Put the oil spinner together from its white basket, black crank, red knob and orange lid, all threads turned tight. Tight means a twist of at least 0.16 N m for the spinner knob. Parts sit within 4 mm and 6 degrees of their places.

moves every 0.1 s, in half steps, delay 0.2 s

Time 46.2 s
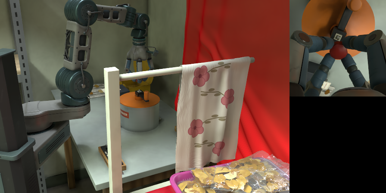C522 R494610579500600500400500492025t500478656i524500657m500522657r480500656e443529531

R500532500i474501486m501474485r523501487
R500520500i474501486m501474485r523501487
R500512500i474501486m502474485r523501487
R499510502i474501486m502474485r523501487
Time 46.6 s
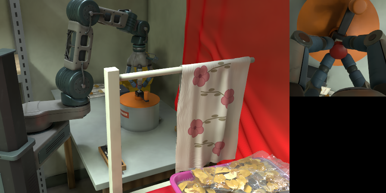C522 R494617579500600499400500492025t500478656i524500657m500522657r480500656e444529532

R500510500i474501486m502474485r523501487
R500508500500502500500i474501486m502474485r523501487
R500506500500518500500i474501486m502474485r523501487
R500504500500542500500i474501486m502474485r523501487
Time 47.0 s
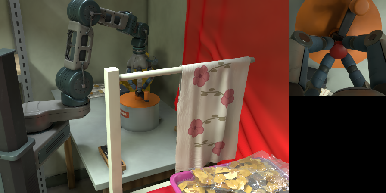C522 R494619579500600500400500492025t500478656i524500656m500522657r480500656e445530532

R501502498500576500500i474501486m502474485r523501487
R501504498500602500500i474501486m502474485r523501487
R501504498500614500500i474501486m502474485r524501487
R500504500500618500500i474501486m502474485r523501487
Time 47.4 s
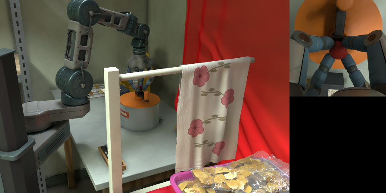C522 R494619579500600500409500541025t500478656i524500656m500522656r480500656e444529534

R498504499500618500500i474501486m502474485r523501487
R498504499500618500500i474501486m502475486r523501487
R498504499500618500500i475501486m502475486r523501487
R498504499500618500500i475501486m502475486r524501487
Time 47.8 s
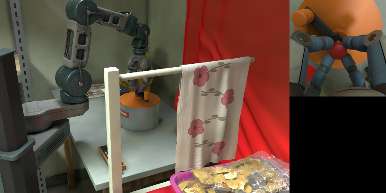C522 R495619579500600500472500596025t500478656i524500656m500522656r480500656e441529537

R498504499500618500500i475501486m502474485r524501487
R500504500500618500500i475501486m502474485r524501487
R499504502500618500500i475501486m502474485r523501487
R499504502500618500500i475501486m502475486r523501487
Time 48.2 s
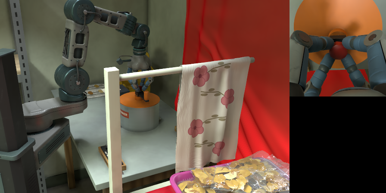C522 R495619579500600500555500583025t500478656i524500656m500522656r480500656e439529540

R499504502500618500500i475501486m502475486r524501487
R499504502500618500500i475501486m502475486r524501487
R499504502500618500500i475501486m502475485r524501487
R499504502500618500500i475501487m502475486r524501487
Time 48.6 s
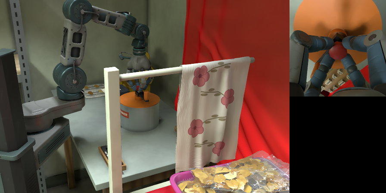C522 R494620578500600500599500511025t500478656i524500656m500522656r480500656e436529544

R500504503500618500500i475501487m502474486r524501487e496502512
R500504503500618500500i475501487m502475486r524501487
R500504503500618500500i475501487m502475486r524501487
R500504503500618500500i475501487m502475486r524501487
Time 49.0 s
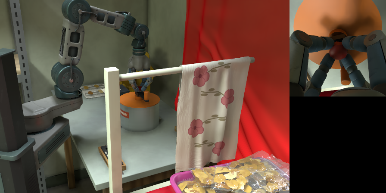C522 R494620578500600500573500432025t500477656i524500656m500522656r480500656e434529547

R500504503500616500500i475501487m502475486r524501487
R500504503500614500500i475501487m502475486r524501487
R502504501500598500500i475501487m502475486r524501487
R502504501500574500500i475501487m502475486r524501487
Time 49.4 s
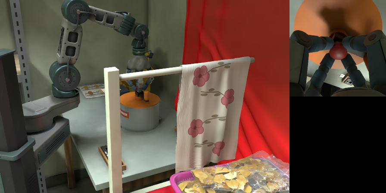C522 R494620579500600500497500400025t500478656i524500656m500522656r480500656e433530550

R502504501500542500500i475501487m502475486r524501487
Ri475501487m502475486r524501487
Ri475501487m502475486r524501487
Ri475501487m502475486r524502487
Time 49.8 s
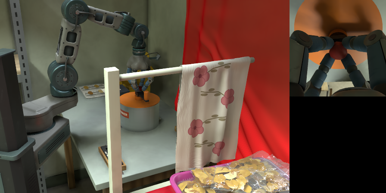C522 R494620579500600500462500408025t500478656i524500656m500522656r480500656e432530551

Rt500511496i481501491m502480490r518501491
R502504501500494500500t500504498i493500497m501493497r506500497
R502504501500488500500t500499500i501500500m500501500r499500500
R503504500500474500500t500497500i503500500m500503500r497500500
R503504500500456500500t500495500i505500500m500505500r495500500
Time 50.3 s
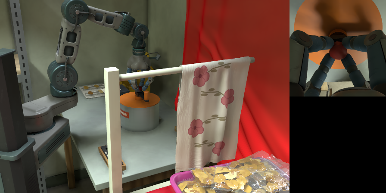C522 R494620579500600500465500406027t500477656i525500656m500523657r478500657e432530551

R503502500500426500500t500492500i508500500m500508500r490500500
R500498500500400500500t500494501i505500501
R500498500500386500500
R500500500500384500500r498500501
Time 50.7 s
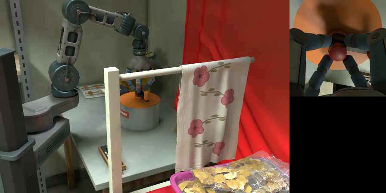C522 R494620579500600500515500401041t500469656i531500657m500530657r470500657e433530550

R500500500500386500500
R500498500500386500500t500499500
R500498500500386500500e513498480
R500500500500386500500
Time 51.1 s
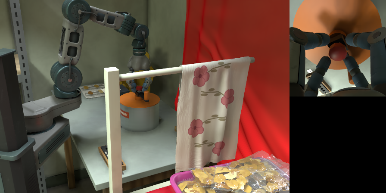C522 R494620579500600500584500446044t500468657i532500657m500532657r468500658e434529547

R501500498500386500500
R500500500500386500500
R500500500499386502500
R500500500499386502500
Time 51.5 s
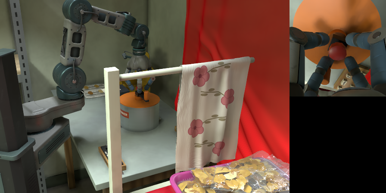C522 R494620579500600500596499526045t500467657i532500657m500532657r468500658e437529543

R500498500500386500500
R500498500500386500500
R500500500500386500500
R500500500500384500500
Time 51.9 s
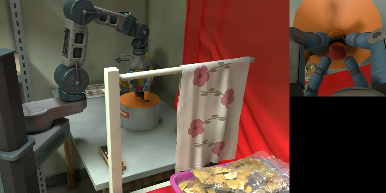C522 R494619579500600500545500589045t500467657i532500657m500532657r468500658e439529540

R500500500500384500500
R500498500500386500500
R500500500500386500500
R500500500500386500500t500504500i495500500m500496500r506500499
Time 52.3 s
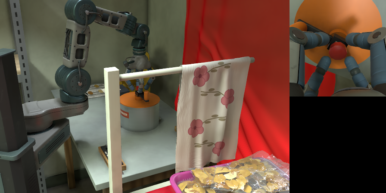C522 R494619579500600500462500593045t500467657i532500657m500532657r468500658e441529536

R500498500500386500500
R500498500500390500500t500504500r505500500
R500498500500406500500t500504500i495500500m500496500r504500500
R500500500500430500500t500504500i495500500r504500500
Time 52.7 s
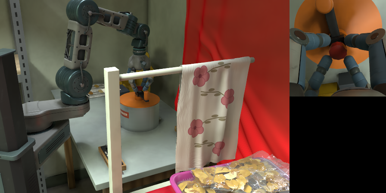C522 R494619579500600500406500535038t500471657i528500657m500528657r473500657e444529534

R499500502500478500500t500504500m500496500r505500500
R500500500500528500500t500504500i495500500m500496500r505500500
R500500500500572500500t500504500i501500500r499500500
R500500500500598500500t500500501m500496501
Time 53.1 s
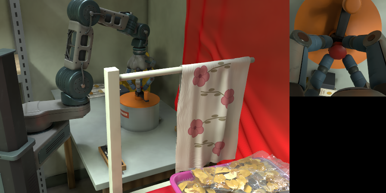C522 R494619579500600500401500515030t500475657i524500658m500525657r476500658e444530533

R500500500500610500500t500503498i493500497m500496498r507500497
R500500500500614500500t500508496i483500493m500487494r516500494
R500500500500614500500t500514493i476500489m500479489r524500489
R500500500500614500500t500514493i477500488m500479488r523500488
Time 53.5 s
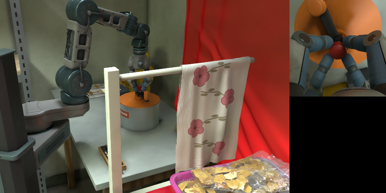C522 R494619579500600500440500580028t500477657i523500657m500523657r477500657e442529536

R500498500500614500500m500479489e493500510
R500498500500612500500
R500498500500612500500
R500498500500614500500i478500489
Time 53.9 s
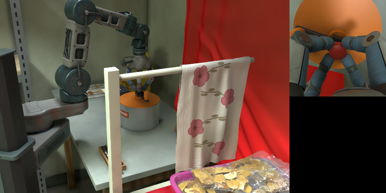C522 R494620579500600500518500598026t500478656i522500657m500522657r478500657e440529538

R500498500500614500500
R500498500500614500500
R499498502500612500500
R499498502500612500500
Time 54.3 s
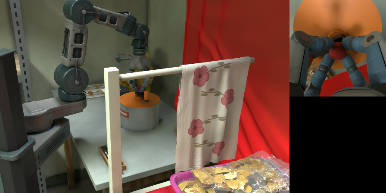C522 R494620579500600500585500552025t500478656i522500657m500522657r478500657e437529542

R500498500500614500500
R500498500500614500500
R500498500500612500500
R500498500500612500500
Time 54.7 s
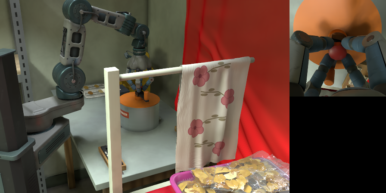C522 R494620579500600500596500472025t500478656i522500657m500522657r478500657e435529545

R500498500500614500500
R500498500500614500500
R502498501501614498500
R502498501501612498500
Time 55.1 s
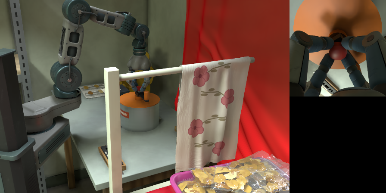C522 R494620579499600500544500410025t500478656i522500657m500522657r478500657e434530549

R500496500500612500500
R502498501500610500500
R502498501500594500500
R500496500498572499500
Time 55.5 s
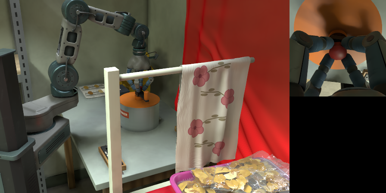C522 R494620579500600500465500406025t500478656i522500657m500522657r478500657e432530551

R500498500498542499500
hold
hold
hold
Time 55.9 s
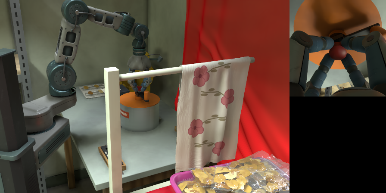C522 R494620579500600500435500424025t500478656i522500657m500522657r478500657e431531552

hold
R500496500
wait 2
R502496501500496500500t500506497i489500495m500489495r512500495
R502496501500490500500t500499500i500500499m500499500r501500500
R500496500500476500500t500498500i502500500m500502500r498500500
R500496500500456500500t500496500i504500500m500504500r496500500
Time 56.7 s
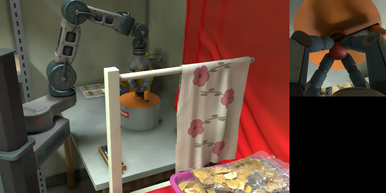C522 R494620579500600499437499423026t500477656i523500657m500523657r478500657e431531552

R500498500500428500500t500494500i507500500m500506499r493500499
R500500500502402501500m500507500r492500500
R500500500502390501500t500496501m500505500r495500500e510496480
R500500500500388500500m500502501
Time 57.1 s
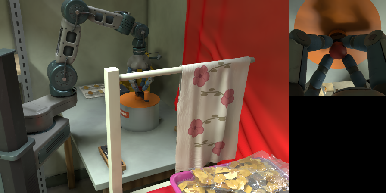C522 R494619579500600500472500404036t500472657i528500657m500528657r473500657e432530551

R501500498500390500500
R498500499500390500500
R500500500500388500500
R500500500500388500500
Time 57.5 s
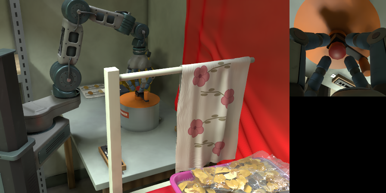C522 R494619579500600500551500414043t500469657i531500657m500531658r469500658e434530548

R500500500499388502500
R500500500499390502500
R500500500500390500500
R498500499500388500500
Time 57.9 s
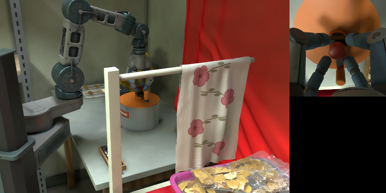C522 R494619579500600500598500479043t500469657i531500657m500531658r469500658e436529545

R498500499500388500500
R500500500500388500500
R502500501500388500500
R500500500500390500500
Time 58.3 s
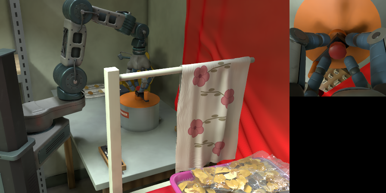C522 R494619579500600500582500557043t500469657i531500657m500531658r469500658e437529542

R500500500500390500500
R500500500500388500500
R500500500500388500500
R500500500500390500500
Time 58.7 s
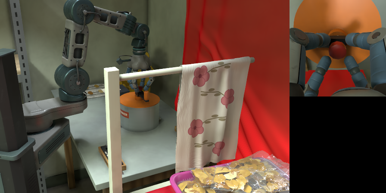C522 R494619579500600500514500599043t500469657i531500657m500531658r469500658e440529538

R500500500500390500500
R500500500498388499500t500505500i495500500m500494500r505500500
R500498500498388499500
R500498500500392500500t500505500i495500500m500494500r505500500
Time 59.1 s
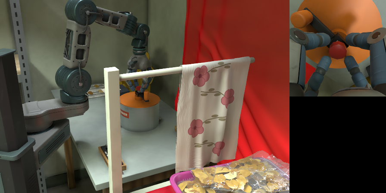C522 R494619579500600500437500578042t500469658i531500657m500531658r469500658e442529535

R500500500500408500500t500505500i495500500m500494500r505500500
R500500500500432500500t500505500i495500500m500494500r505500500
R500500500500478500500t500505500i495500500m500499500r505500500
R500500500500526500500t500500499i499500500r505500500e502500497
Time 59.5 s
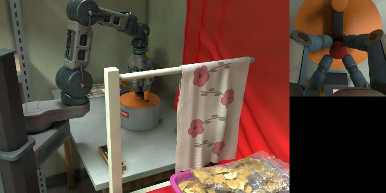C522 R494619579500600500401500517030t500476658i525500658m500524658r475500658e444530533

R500500500500570500500t500506497i492500496m500489495r508500496
R500500500500600500500t500511495i483500492m500480491r516500492
R500500500500612500500t500516492i476500487m500474486r523500487
R500500500500614500500i477500488m500475487r522500488
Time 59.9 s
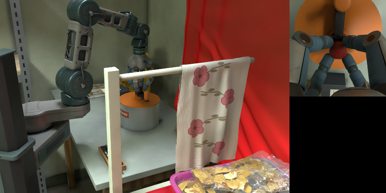C522 R494619579500600500409500542028t500477657i524500658m500524658r477500658e443529534

R500498500500614500500t500515493
R500498500500614500500
R499498502500612500500
R499498502500612500500
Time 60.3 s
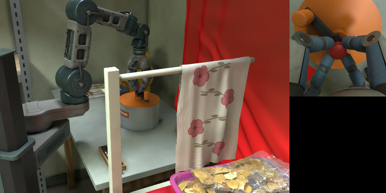C522 R494619579500600500471500596025t500478657i523500657m500522658r478500657e441529537

R499498502500612500500
R499498502501614498500
R499498502501614498500
R499498502500612500500
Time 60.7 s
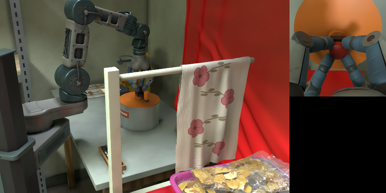C522 R494619579500600500551500586025t500478657i523500657m500522658r478500657e438529540

R502498501500612500500
R502498501500614500500
R502498501500614500500
R502498501500612500500
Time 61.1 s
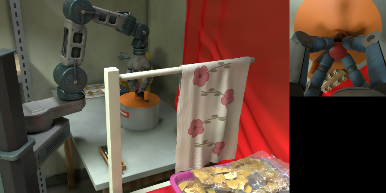C522 R494619579500600500598500521025t500478657i523500657m500522658r478500657e436529544

R502498501501612498500
R502498501501614498500
R502498501500614500500
R502498501500614500500
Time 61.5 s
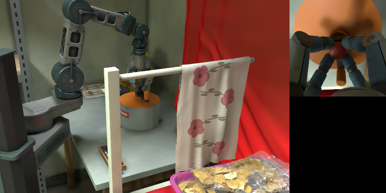C522 R494619579500600500581500442025t500478657i523500657m500522658r478500657e434530547

R502498501498614499500
R502498501498614499500
R502498501501612498500
R500498500501610498500
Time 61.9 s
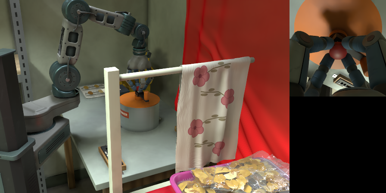C522 R494620579500600500511500401025t500478657i523500657m500522658r478500657e433530551

R500498500500594500500
R500498500500572500500
R500498500500540500500
R501498498500514500500
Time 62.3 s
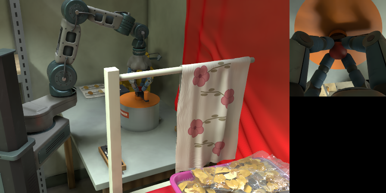C522 R494620579500600500442500419025t500478657i523500657m500522658r478500657e431531552

hold
hold
R500498500498496499500t500507497i488500495m500488495r511500495
R500498500498490499500t500501500i499500500m500501500r501500500
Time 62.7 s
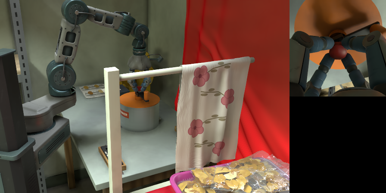C522 R494620579500600500432500426025t500478657i523500657m500522658r478500657e431531552

R500498500500476500500t500498500i502500500m500502500r498500500
R501498498500456500500t500496500i504500500m500504500r496500500
R501500498500426500500t500492499i507500499m500507499r492500499e508496486
R500500500500402500500t500492500m500508499r492500499
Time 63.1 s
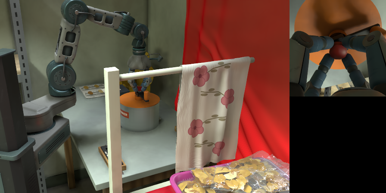C522 R494619579500600500442500418030t500476657i525500658m500525658r476500658e431530552

R500500500499390502500t500495500i504500500m500505499r494500500
R499500502499388502500m500502500r498500501
R500500500500388500500
R500500497502388501500m500499500r501500500
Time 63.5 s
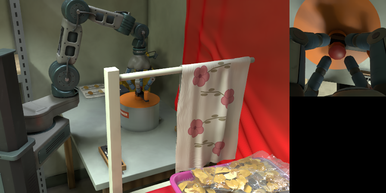C522 R494619579500600499510499401044t500469657i531500657m500532657r468500657e433530549

R498500499500388500500
R499500502500388500500
R500500500500388500500
R501500498499388502500
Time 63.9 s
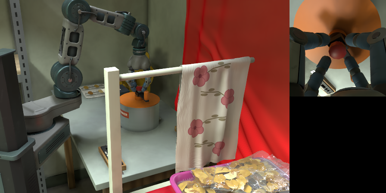C522 R494619579501600500580500440044t500469657i531500657m500531657r469500658e434529546

R500500500500388500500
R499500502500388500500
R500500500500388500500
R500500500500388500500
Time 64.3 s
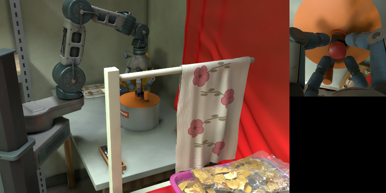C522 R494619579500600500598500518044t500469657i531500657m500531657r469500657e436529543

R500500500500388500500
R500500500500388500500e516500479
R500500500500388500500
R501500498500388500500
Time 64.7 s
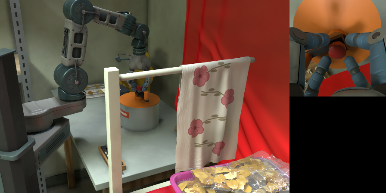C522 R494619579500600500553500585044t500469657i531500657m500531657r469500657e439529540

R500498500498386499500
R499500502498386499500
R500500500500388500500
R500500500500388500500t500504500i495500500m500495500r505500500
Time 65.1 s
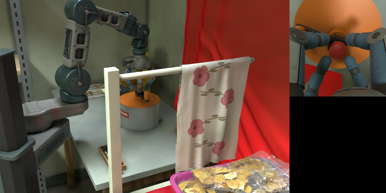C522 R494619579500600500473500596044t500469657i531500657m500531657r469500657e441529536

R500500500500388500500
R500500500500392500500i495500500
R500498500500408500500t500504500i495500500m500495500r505500500
R500498500500432500500t500504500i495500500m500495500r505500500
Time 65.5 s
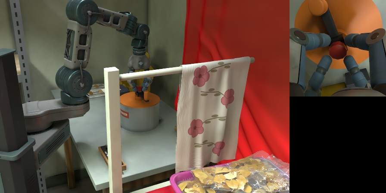C522 R494619579500600500411500546037t500472657i527500657m500527657r473500657e444529534

R500500500500478500500i495500500m500495500r505500500
R500500500500526500500t500504501i500500499m500498500r502500500
R500500500500570500500t500499500i498500499
R500502500500600500500t500505497i489500495m500490495r510500495
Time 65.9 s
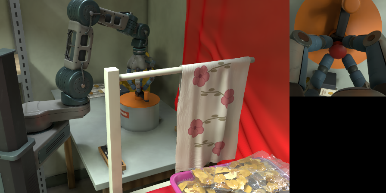C522 R494619579500600500401500513030t500475657i524500658m500524658r476500658e444529533

R500502500500612500500t500510494i480500491m500481491r519500491
R500500500500614500500t500514493i476500488m500476488r524500488
R500500500500614500500m500478488r523500488
R500500500500612500500
